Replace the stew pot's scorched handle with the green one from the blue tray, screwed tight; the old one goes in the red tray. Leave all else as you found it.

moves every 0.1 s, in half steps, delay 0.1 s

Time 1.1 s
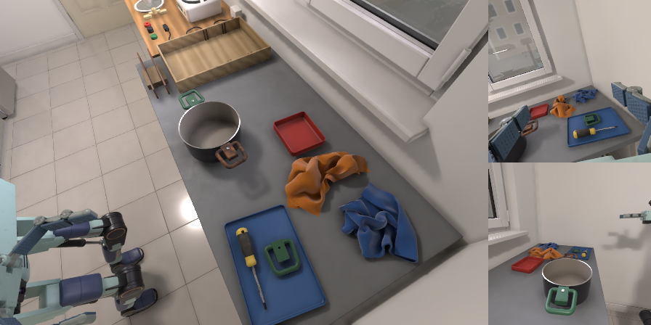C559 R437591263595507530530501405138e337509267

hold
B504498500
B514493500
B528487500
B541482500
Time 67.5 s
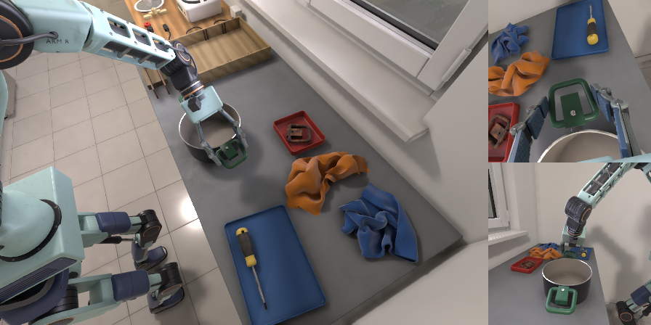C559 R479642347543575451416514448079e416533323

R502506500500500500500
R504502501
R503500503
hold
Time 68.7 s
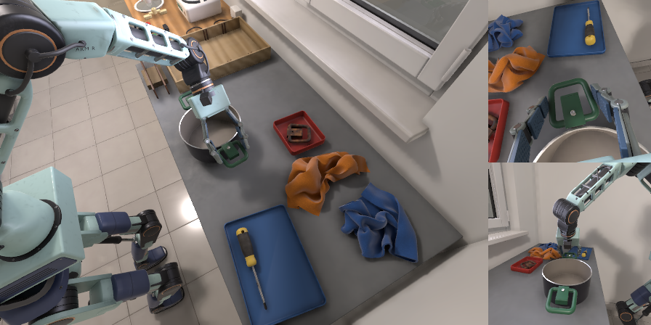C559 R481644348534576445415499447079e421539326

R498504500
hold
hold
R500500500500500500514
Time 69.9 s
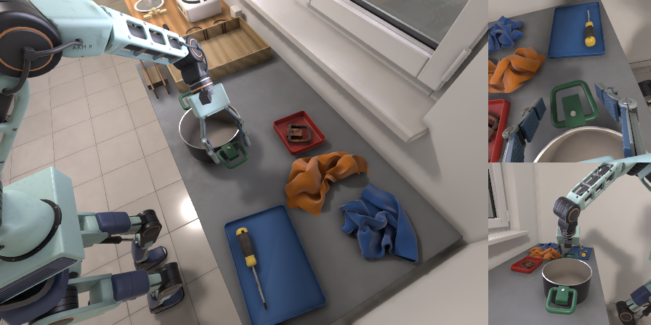C559 R480640348533577445416498446089e419536324

R497466503503450546460
R497484503504440550460
R497496505506434548460e515490440
R494500507509430547500
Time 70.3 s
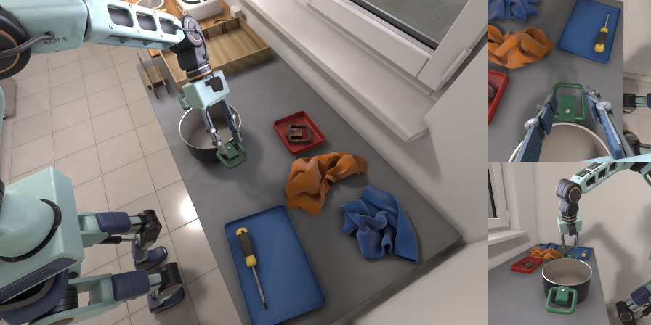C559 R480634349525587459448477418036e420531311

R497500505509428543500
R497498505512426539500
R496498507515426536500
R494498507518424532500e524514434
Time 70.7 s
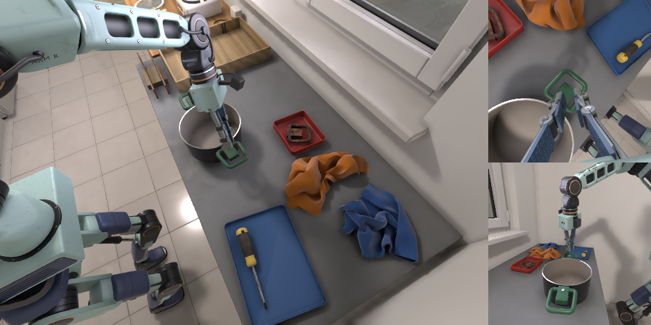C559 R479633350514596477506476403017e424531299

R494502507519424526500
R497504503522426523500
R497514503519442518500
R497530503512464511500
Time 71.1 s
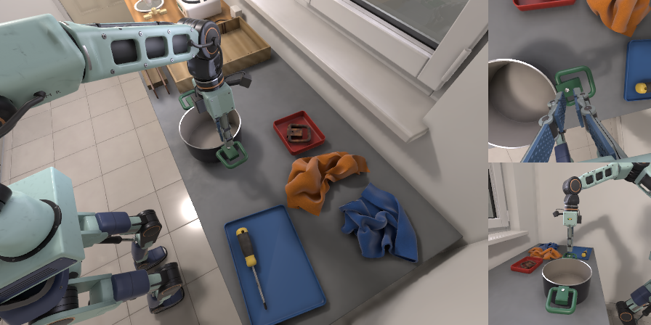C559 R478634352503600496560495420017e429536285

R499530504505482503500
hold
R498502498
hold
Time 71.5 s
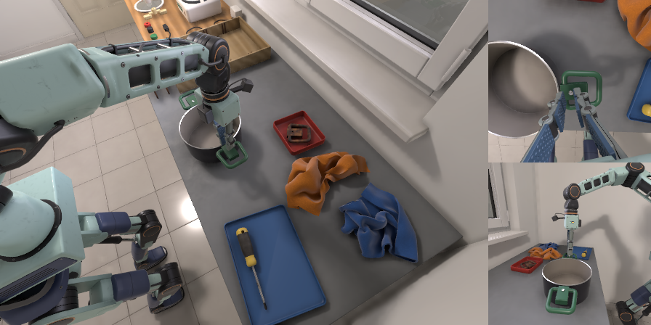C559 R478638352500600500569500428017e431538284

hold
R502504500
R502508498
R502510498
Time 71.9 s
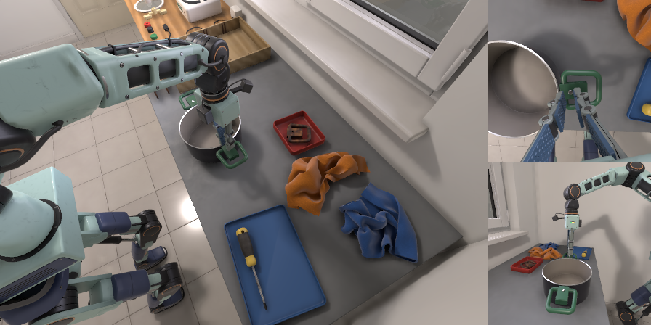C559 R478639352500600500569500428017e431538284

R502510498
R500510498
R500512498
R500510498
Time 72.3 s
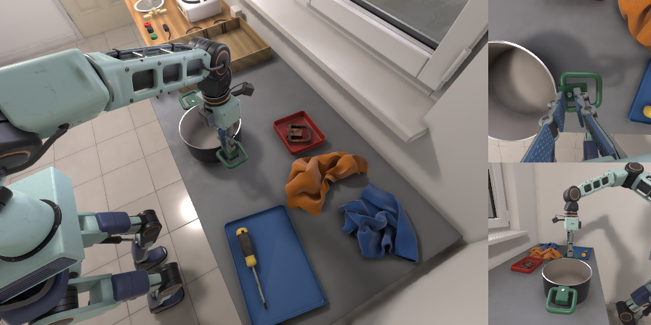C559 R478641352500600500569500428017e432539284

R500508500
R500504500
R500504500
R500500500
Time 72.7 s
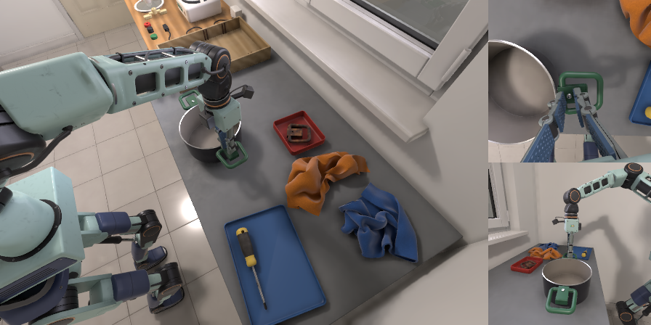C559 R478643352500600500569500428017e432540284

hold
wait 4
R502500500500500500491
R502502500500500500491
R500502500500500500484
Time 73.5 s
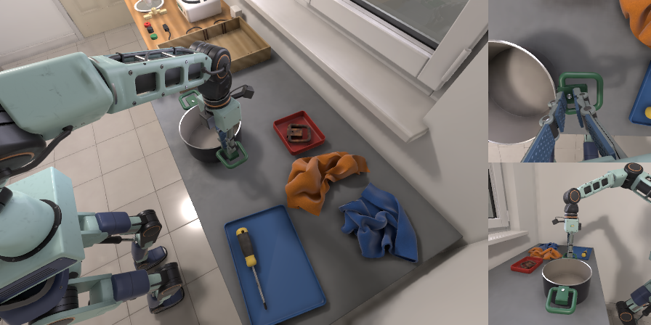C559 R478643352500600500569500428009e432540284

hold
hold
R500502498
hold
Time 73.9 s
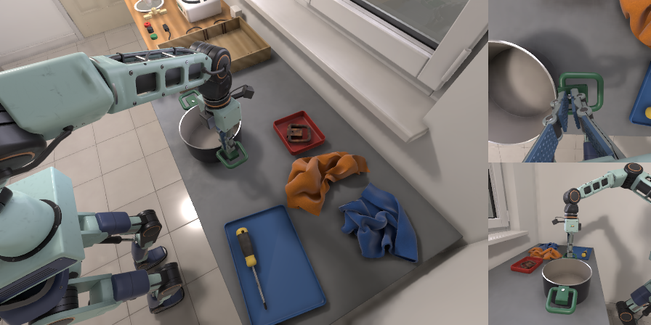C559 R478643352500600500569500428008e432540284

hold
R500502498500512500500
R500502498500546500500
R500504498500578500500
R500502498498590500500
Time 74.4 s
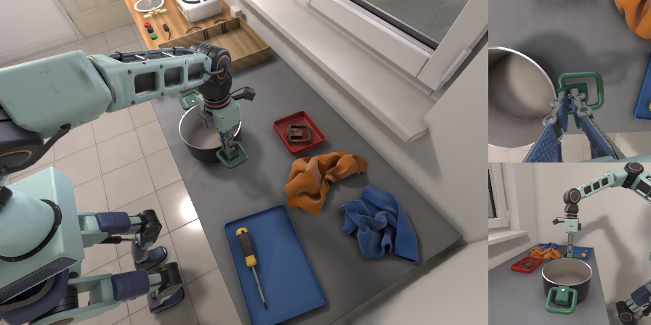C559 R478643352500600501551501414008e431538286

R500502498498594500500
R500502498498592500500
R500504498498592500500
R500504498498594500500
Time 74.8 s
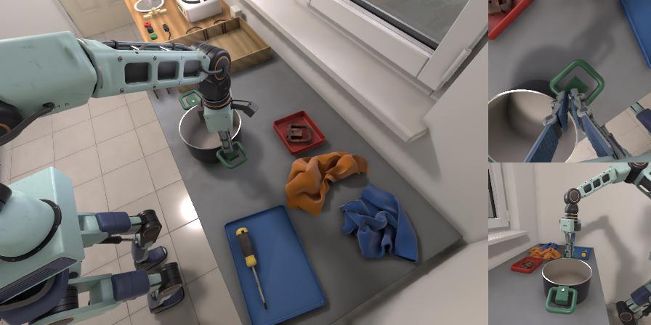C559 R478643352500600500484500401008e427534292

R500504498498592502500
R498504498500592502500
R498502498498592500500
R498502498498594500500
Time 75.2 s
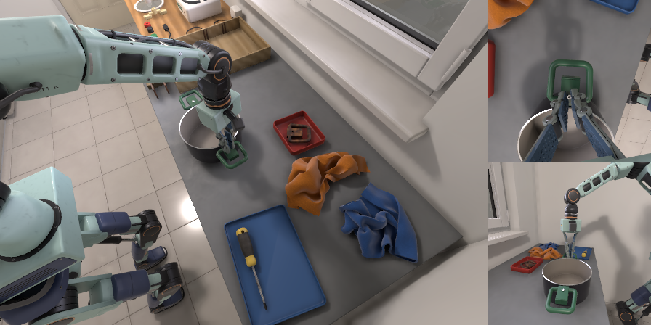C559 R478643352500600501424500435008e423531297

R500502498498592500500
R500504498498590500500
R498502498498592500500
R498504498500592502500
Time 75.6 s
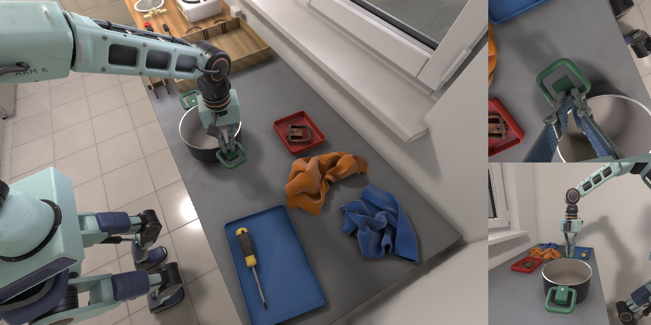C559 R478643352500600500400500499008e420528302

R500502500500592500500
R500502500498592500500
R500502500500592502500
R500502500500592500500
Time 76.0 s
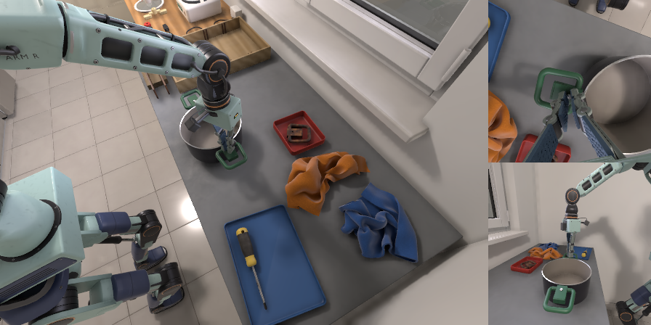C559 R478642351500600500423500564008e417527307

R500502500498590500500
R500502500498592500500
R500502500500592500500
R500502500500592500500
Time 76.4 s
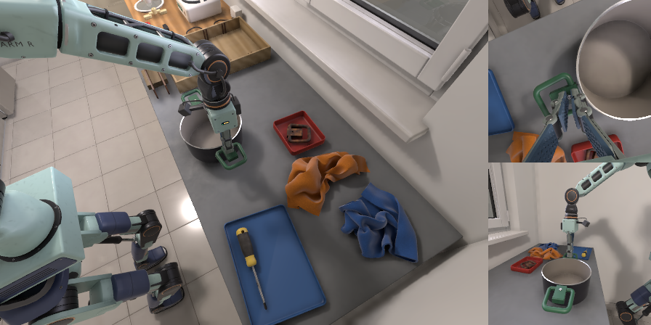C559 R478642351500600500481500598008e414526312

R500502500498594500500
R500502502498592502500
R500502502500592500500
R500502502500592500500
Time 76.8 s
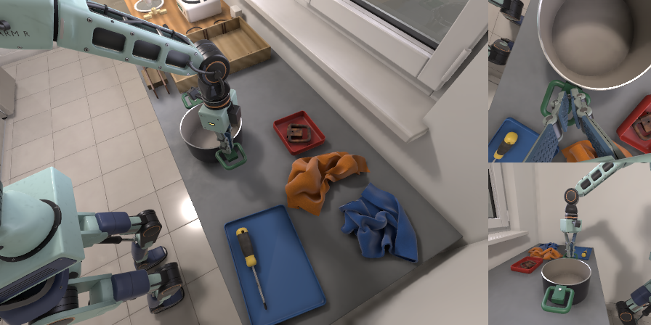C559 R478642351500600500549500587008e411526317

R500502502498592500500
R500502502498592500500
R502502502500590500500
R502502502500590500500
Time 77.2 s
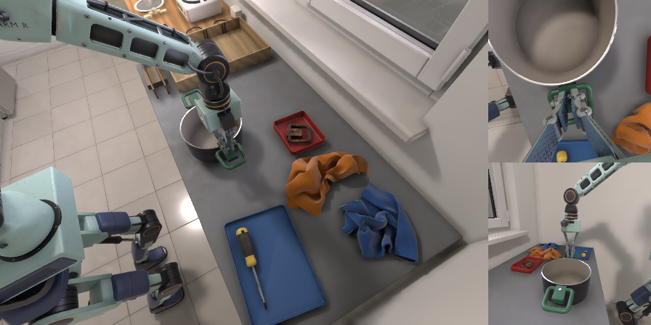C559 R478642351500600500594500535008e409527322

R502502502498592500500
R500502502498592498500
R500504500498592498500
R500504500498590500500
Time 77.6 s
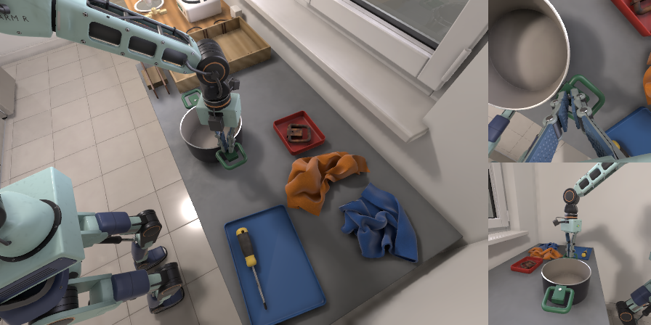C559 R478642351500600500594500466007e406528328

R500502500500580500500
R502502500500546500500
hold
hold
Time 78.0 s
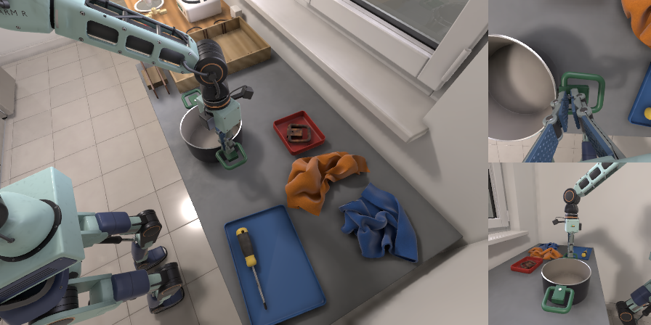C559 R478642351500600500569500428007e405529330

R500500500500500500510
R500500500500500500506
hold
hold
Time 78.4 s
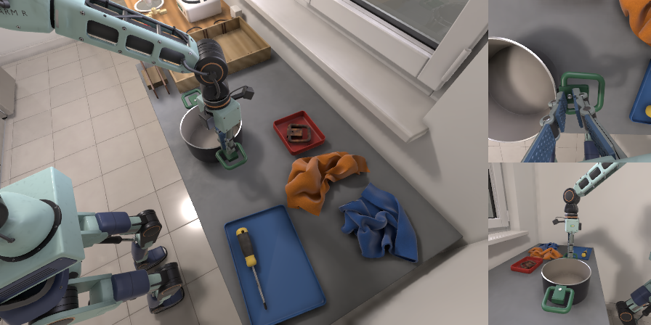C559 R478642351500600500569500427014e405529330

R500502500500498500500
R500502500500464500500
R500502500500420500500
R502502500500396500500
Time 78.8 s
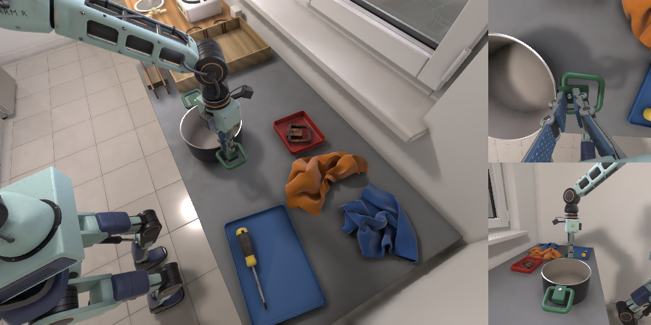C559 R478642351500600500581500442014e406528328

R502502500500390500500
R500502502500390502500
R498502502502390502500
R500502500502390500500
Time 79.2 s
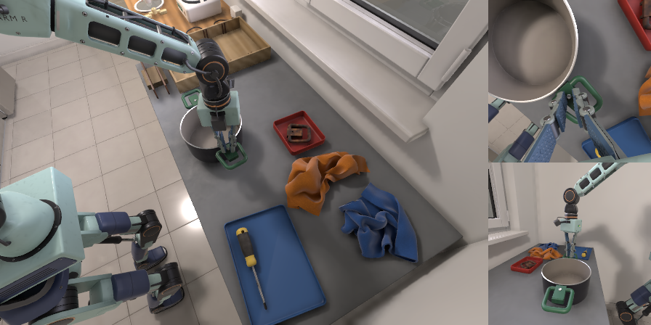C559 R478642352500600500598500521014e409527323

R500502500502388500500
R500500500500390500500
R500500500500392500500
R500500500500390502500
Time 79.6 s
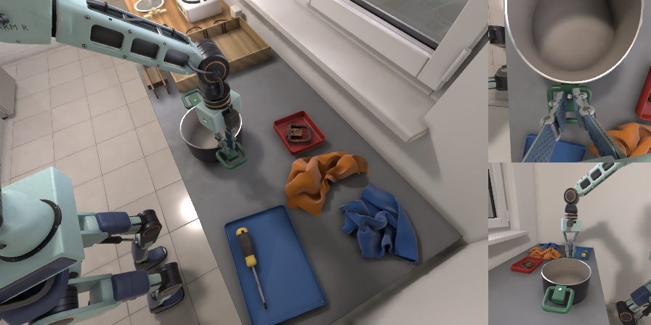C559 R478642351500600500550500586014e411526317

R500500500500388502500
R500500502502390500500
R500500500502392500500
R500500500500390500500
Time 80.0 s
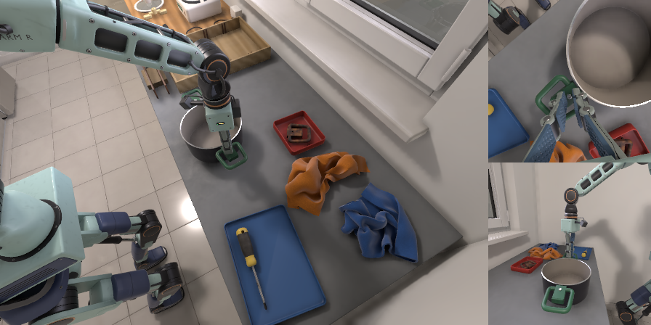C559 R478642352500600500470500595014e414526312

R500500500500388500500
R500500500500390502500
R502500500500390502500
R502500500502390500500
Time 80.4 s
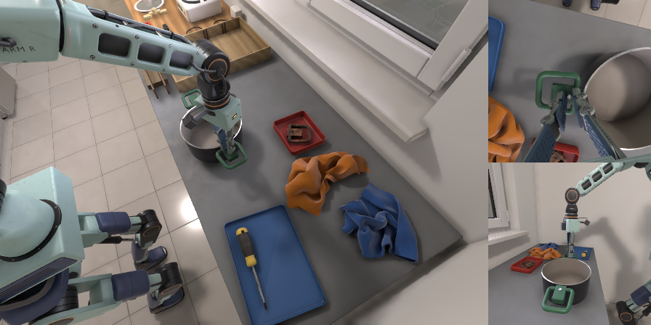C559 R478642351500600499409500541014e418528306

R500500500502390500500e518508465
R500500500500390500500
R500500500500392500500
R500500500502392500500
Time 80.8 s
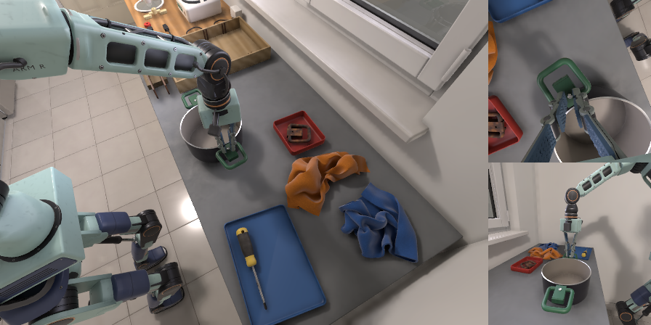C559 R478642352500600500409500459014e422530300

R500500500502390500500
R500500500500390500500
R500500500500388500500
R500500500500388500500
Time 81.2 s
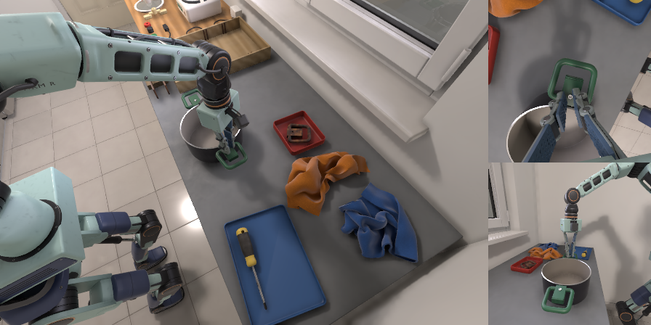C559 R478642352500600500469500405014e425532294

R502500500500392500500
R500500500500390500500
R500500500502390500486
R500500500502420500500
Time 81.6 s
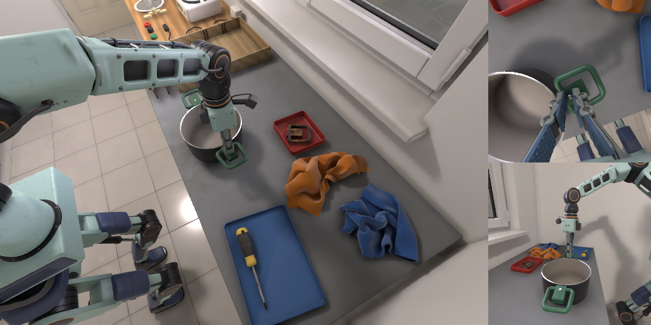C559 R478642351500600500550500413014e429536288

R500500500500462500500
R500500500500488500500
hold
R500500500500500500500
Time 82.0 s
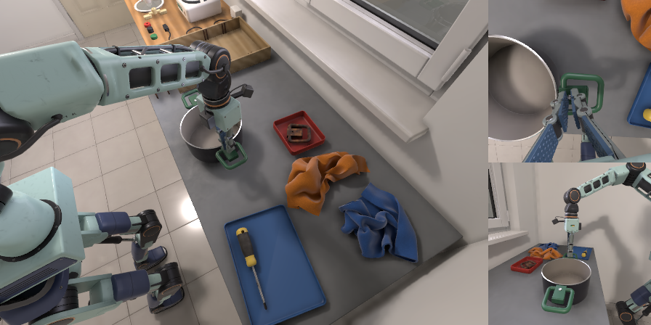C559 R478642351500600500572500430008e430537286

hold
R500500500500502500500
R500502500500528500500
R500502500500564500500
R500504500500586500500
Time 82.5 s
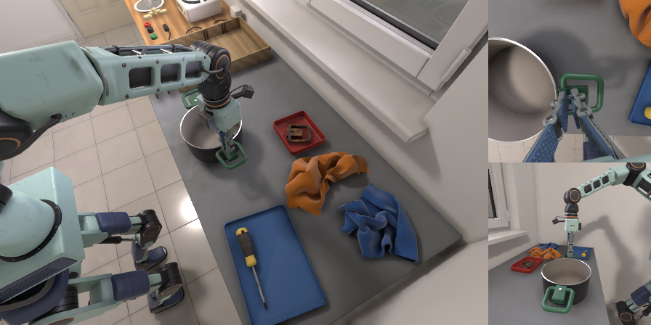C559 R478642351500600500560500420007e429536288

R500504500498592500500
R498504502498592500500
R498502502500590500500
R498502502500592500500
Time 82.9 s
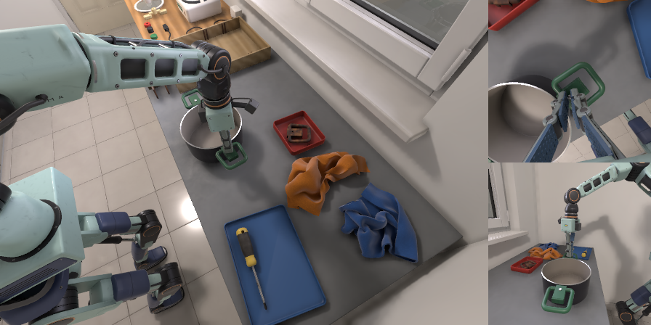C559 R478642351500600500495500400007e425532293

R498504502500590502500
R497504503500592502500
R499502504500592500500
R499502504498592500500
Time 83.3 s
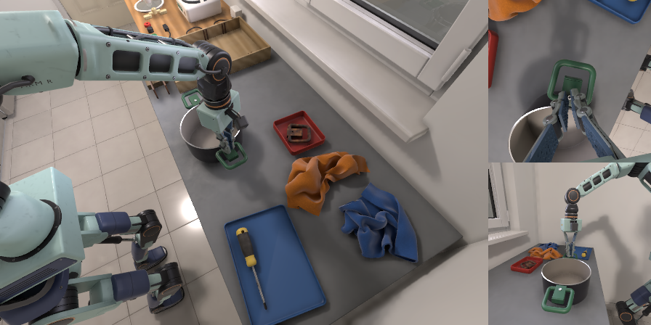C559 R478642351500600500432500427007e422530299

R499502504498592500500
R499502504500592500500
R500502502500592500500
R500502502500590500500
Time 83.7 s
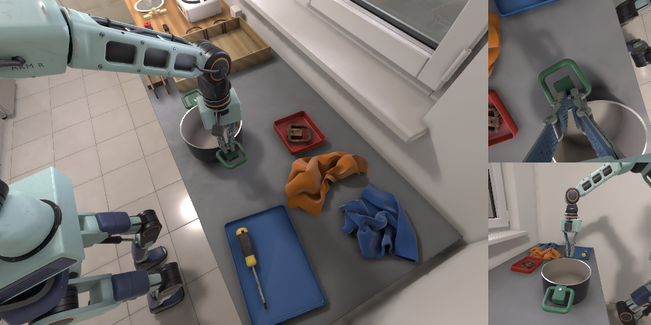C559 R478642351500600500401500487007e419528304

R500504502500590500500
R500502502500592500500
R500502502498592500500
R502502502498592500500
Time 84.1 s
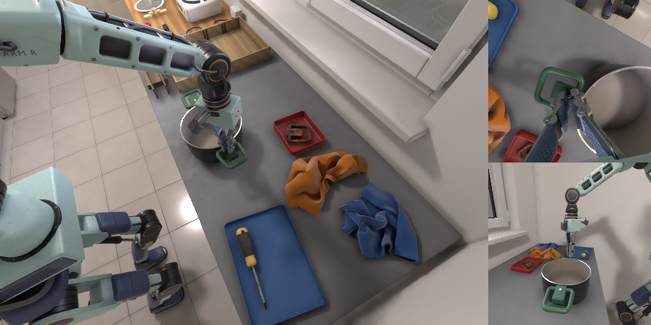C559 R478642351500600500416500554007e416527309

R502502502500590500500
R500502500500590500500
R500502500498592500500
R500502500498594500500
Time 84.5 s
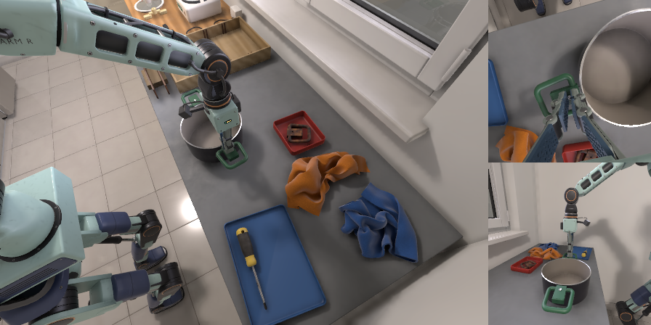C559 R478642352500600500470500595007e413527314

R500502498498592500500
R500502498498590500500
R500504498498592500500
R500504498498592500500
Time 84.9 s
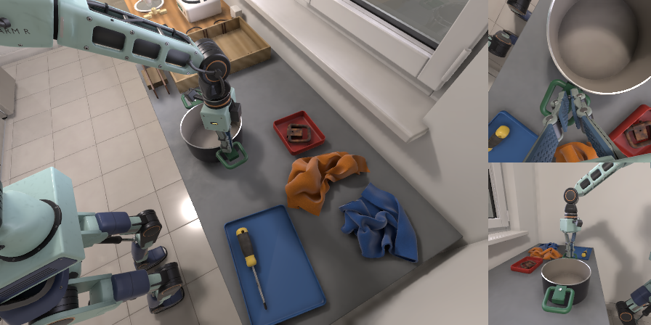C559 R478642352500600501538500592007e411527319

R501502496498592500500
R501502496498592500500
R501502496498592500500
R499504496498592500500
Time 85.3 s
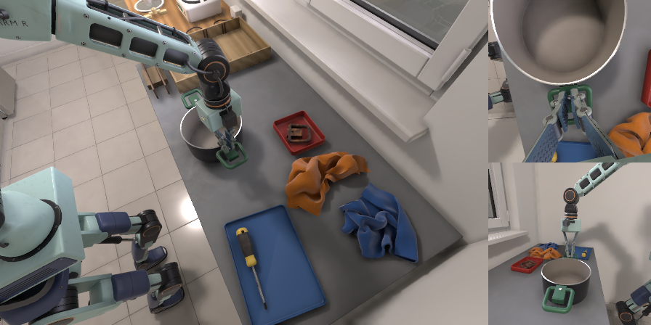C559 R478642352500600501589500546007e408527323

R498504498498592500500
R498502498496590499500
R498502498498592502500
R498504498498592502500
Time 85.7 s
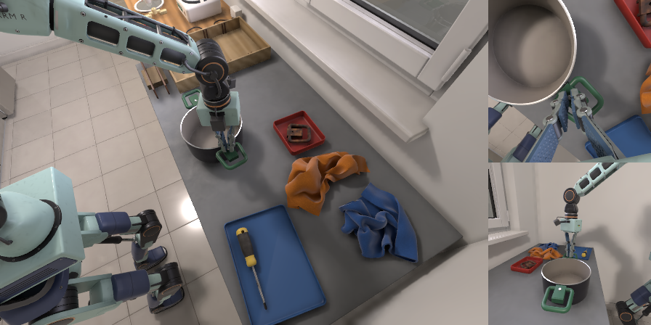C559 R478642352500600500598500478007e406528329

R500502500498590500500
R500502500498562500500
R498502500498526500500
hold
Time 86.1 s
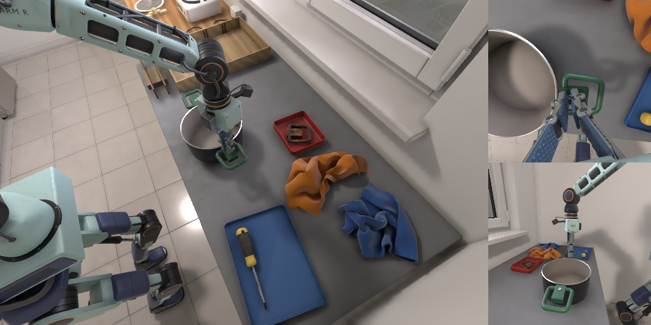C559 R478642351500600500572500431007e404530332

hold
R500500500500500500510
R500500500500500500506
hold
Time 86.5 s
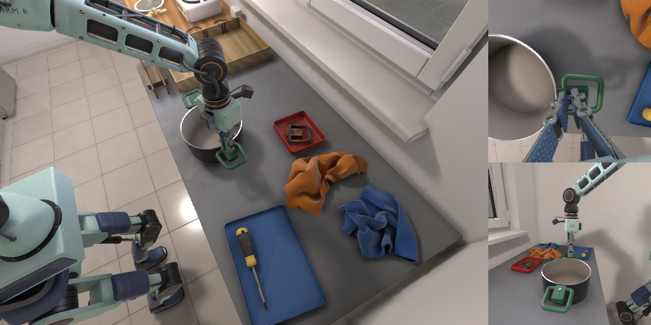C559 R478642351500600500571500430012e404529332

hold
R500500500500498500500
R500500500500466500500
R500500500500422502500
R500500500502396502500
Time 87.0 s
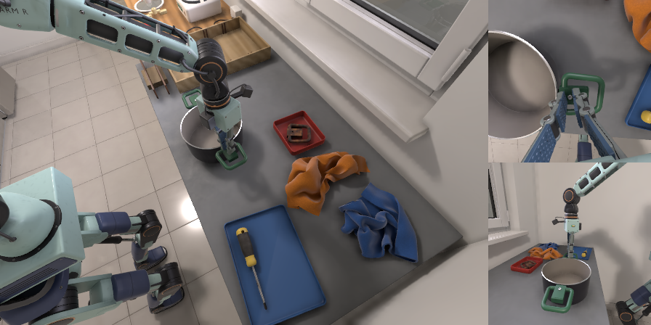C559 R478642351500600500583500444014e405529331

R500500502502388500500
R500500500502390500500
R500500500502390500500
R500498500500390500500
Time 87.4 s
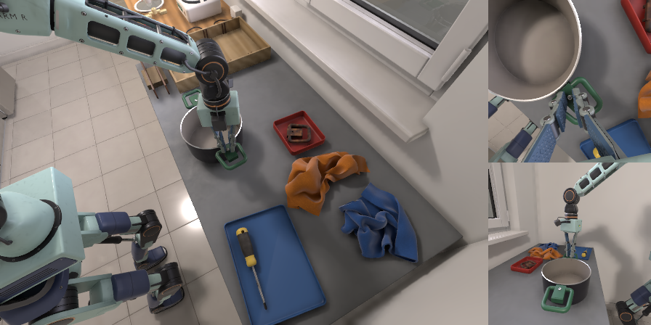C559 R478642351500600500597500524014e408527324

R500498500500390500500
R500500502502390502500
R502502500502390502500
R500500500500390500500
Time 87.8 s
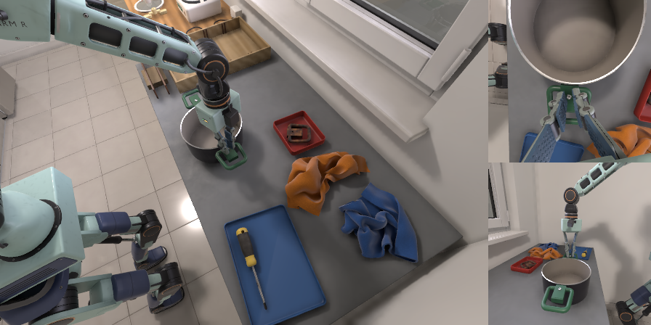C559 R478642352500600500547500588014e411527319

R500500500500392500500
R500500500502392500500
R500500500502392500500
R500498500500390500500
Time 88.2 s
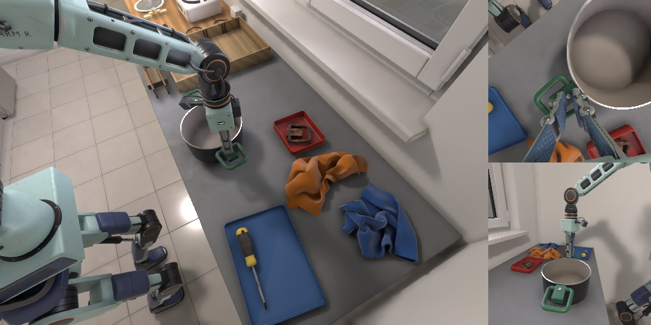C559 R478642351500600500467500594014e413526313

R500498502500390500500
R500500500502392502500
R500502500502390502500
R500502500500390500500
